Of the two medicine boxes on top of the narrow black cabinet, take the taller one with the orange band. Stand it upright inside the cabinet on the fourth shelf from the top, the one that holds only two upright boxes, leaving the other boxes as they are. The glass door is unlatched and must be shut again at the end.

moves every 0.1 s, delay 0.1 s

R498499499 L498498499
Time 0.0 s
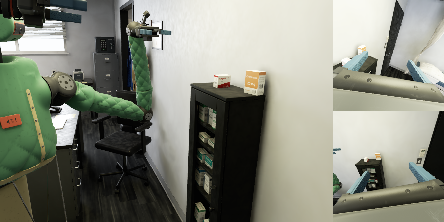C516 R453486405591511540541484410110e383574305 L496493551565507424424501435110e465611618

L496501496500503500500
L493506492500508500500
L490515486501515500500
L486523479501523500500
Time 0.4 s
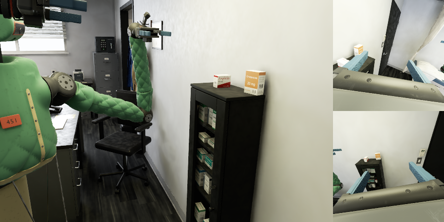C516 R453485405591511540541484410110e383574305 L494496548556508418417501444110e466615614

L483529475501528500500
L482532474500530501500
L480533474500532501500e505537455
L478533475500532501497e504536453
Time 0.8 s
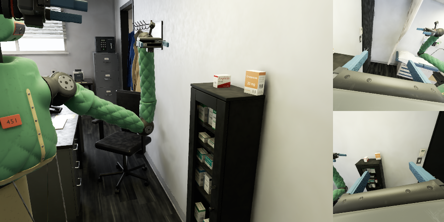C516 R453486405591511540541485410110e383574305 L487510537516508402401500484110e469630597

L478533476499532501500e501534453
L479534478498533502495e498535452
L480534480497533503500e495535451
L481533482496531503500
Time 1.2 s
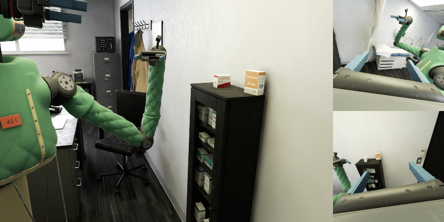C516 R453486405591511540541485410110e383574305 L479525528470505405405498530105e468644578

L482533483495531503500
L483533485495531504495
L485533487494531506500
L487532489493530506500
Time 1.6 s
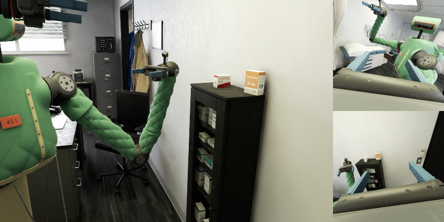C516 R453486405591511540541485410110e384573305 L473540522431494428428497570100e461658559

L489533490492530507500e475529451
L492533492492529508495e472528452
L495532493492528509500e469525458
L497533495491529510497
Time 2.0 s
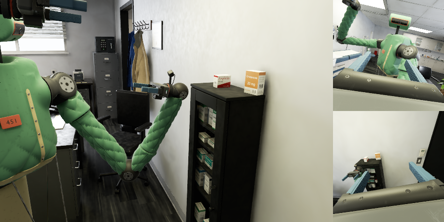C516 R453486405591511540541485410110e384573305 L470554518409477465464501593095e448670540

L500534496490529511500
L503534497490527512496
L506535498491527512500
L508537498491527512497
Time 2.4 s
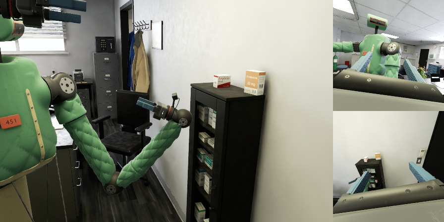C516 R452486405591511540541485410110e384573305 L471570516409458509504512599088e431679527

L511540498490527513500
L514542499490526513496
L517544499489526513500
L519547498489526514495
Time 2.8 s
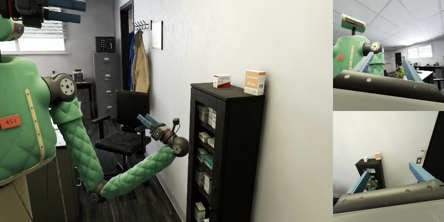C516 R452486405591511540541485410110e384573305 L478588515431447549538531587081e414685519

L521549497490526514500
L524553496490526514495
L526556495489526515500
L528557494489525516496
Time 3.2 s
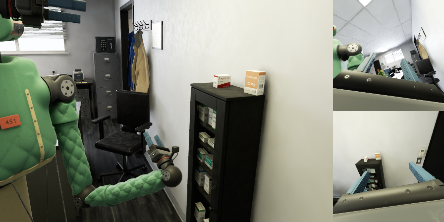C516 R452486405591511540541485410110e384573305 L488611512467445577558552563071e398689516

L530559493490526517500
L531560492491526518496
L532560492492525518500
L533560491493525518496e480503509
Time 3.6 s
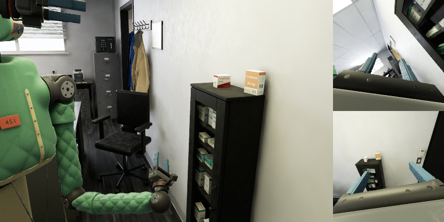C516 R452486405591511540541485410110e384573305 L501637508512453588558575532063e384691516

L534558491495525519500e485503514
L536560490496525520497e487503516
L537558490497525520500e491502517
L537557489498525520500e495501520
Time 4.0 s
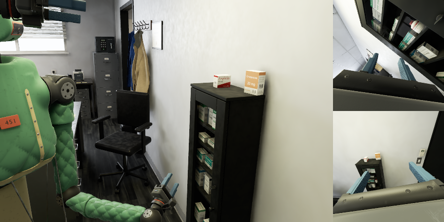C516 R452486405591511540541485410110e384573305 L516663503553468578542590509056e377692523

L538556489499526521500e499501524
L539553490501526520500e504500526
L541550491502525519500e511500527
L543546494503524518500e518499526
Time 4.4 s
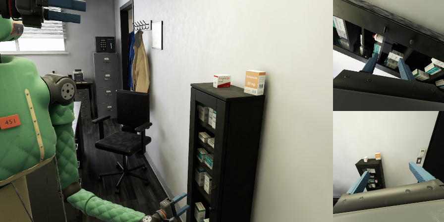C516 R452485405591511540541485410110e384573305 L532687498584488553515599499056e378692534

L538533497503519514500e521499521
L530519501502512509500e521498514
L519508503501507505500
hold
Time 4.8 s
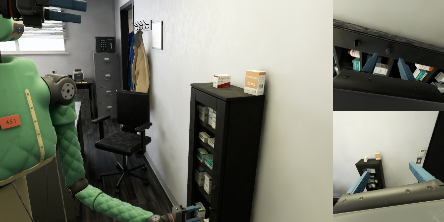C516 R453486405591511540541485410110e384574305 L545698497593500535500600500056e384691541

hold
L500498501
hold
L504498503
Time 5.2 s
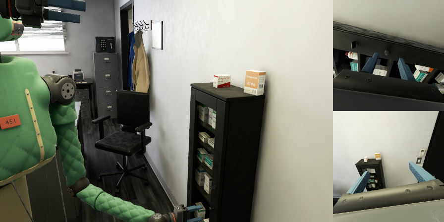C516 R452486405591511540541485410110e384574305 L545698497594500535500600500056e384691541

L509498506
L516498510500501500500
L523499513
L525499515500501500500
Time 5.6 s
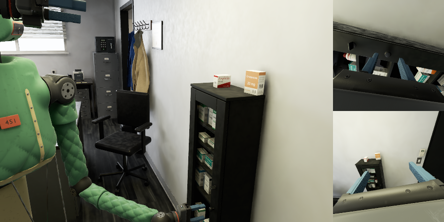C516 R452486405591511540541485410110e384574305 L552698500594500534500600500056e389691543

L524498514
L519499512
L514498508
L508498506
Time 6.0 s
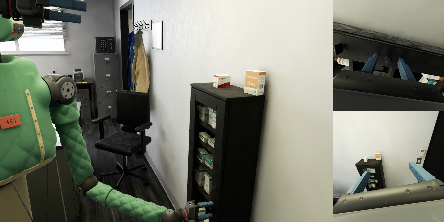C516 R452486405591511540541485410110e384574305 L561698505594500533500600500056e396690544

hold
L501499503500500500460
hold
hold
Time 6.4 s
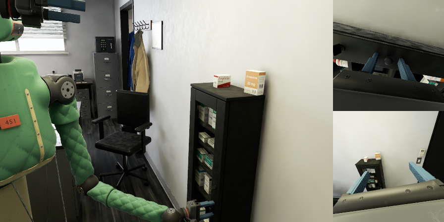C516 R452486404591511540541485410110e384574305 L561698505594500533500600500040e396690544

hold
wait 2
L501500502499500500491
L496500501
L488500499
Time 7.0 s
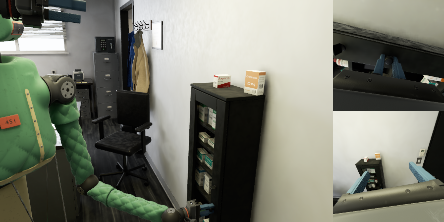C516 R452486405591511540541485410110e384574305 L561697505595500533500600500022e396690544

L477500497500501500500
L468500496500501500500e478502506
L458500496500501500500e471502509
R498498503 L452500498500501500500
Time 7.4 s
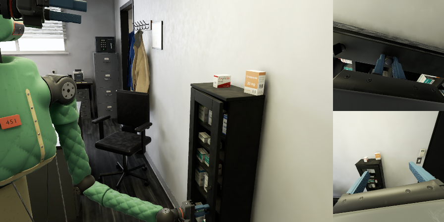C516 R452486404591511540541485410110e384573305 L551697503595500530500600500022e385691548

L449500501500502500500
L448500505500502500500
L448500509500502500500
L449500512500502500500e460493522
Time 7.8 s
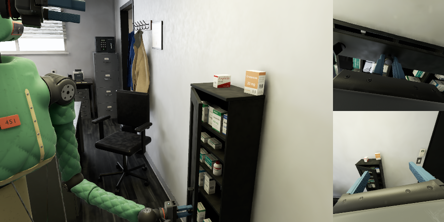C516 R452485405591511540541485410110e384573305 L527697503597500526500600500022e366690555

L449500516e460491526
L451500520500501500500
L452500523501502500500
L453500527501502501500
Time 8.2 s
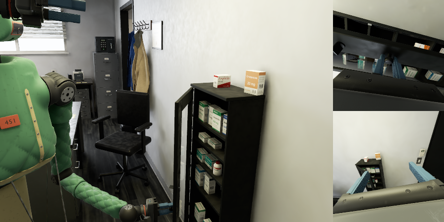C516 R452485405591511540541485410110e384574305 L508697508597500522500600500022e347684568

L456500530500502501500
L458500533500502500500
L460500536500501500500e469475538
L463500538500501500500
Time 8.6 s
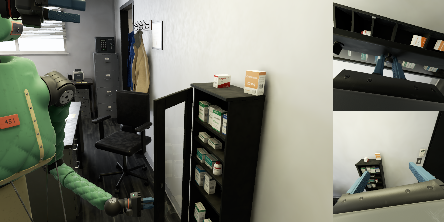C516 R452485405591511540541485410110e384574305 L488697520598500518500600500022e331674584

L465500541500502500500
L468500543500502500500
L471500546500501500500
L474500546500501501500
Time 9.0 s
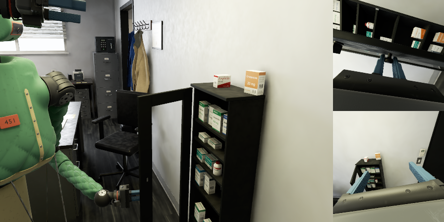C516 R452485405591511540541485410110e384574305 L471697538599500513500600499022e320659602

L478500547501502501500e489465538
L482500545501502500500e494465538
L486500540500501500500
L491500533500501500500
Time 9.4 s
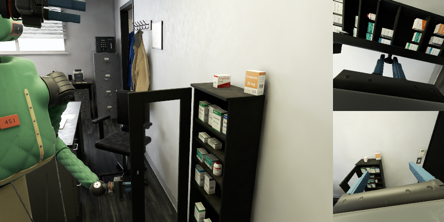C516 R452485405591511540541485410110e384574305 L463697554599500510500600500022e316644618

L494500525
L497500517
hold
hold
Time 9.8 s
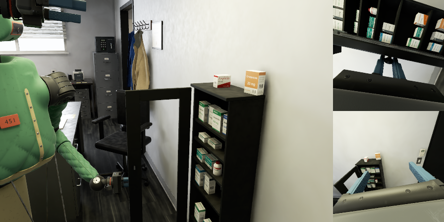C516 R452485405591511540541485410110e384574305 L461697563600500509500600500022e315638623

hold
L499499501500500500500
hold
hold
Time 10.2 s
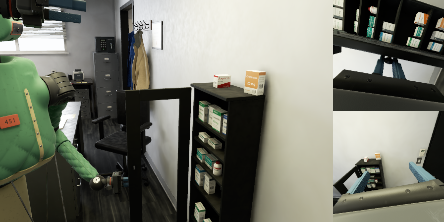C516 R453486405591511540541485410110e384574305 L461697563600500509500600500022e315638623

hold
L500499500
L500499500500500500533
hold
hold
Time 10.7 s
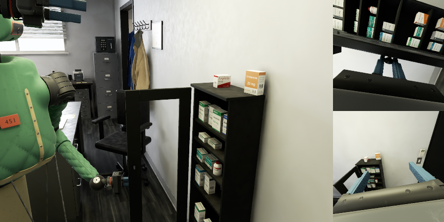C516 R452485405591511540541485410110e384574305 L461697563600500509500600500022e315638622

hold
hold
hold
L495499500
